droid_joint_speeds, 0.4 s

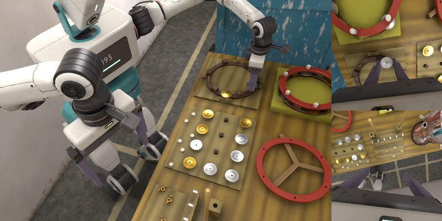R joints 140 29 -118 76 -49 101 -140, 470 -200 318, 0 0 -100, 0 -100 0, 128. L joints 114 68 -118 92 -82 84 -137, 460 434 59, 0 0 -100, 37 -93 0, 43. Torso joints 245. Base. Camera 782 -298 820, -50 41 -76, 72 69 -11

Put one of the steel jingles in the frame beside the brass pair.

[0.00, 0.00, 0.00, -0.01, 0.00, 0.01, 0.00, 0.00, -0.03, -0.02, -0.16, 0.00, -0.01, -0.19, 0.00, 0.69, -0.002, 0.000, 0.000, 0.000]
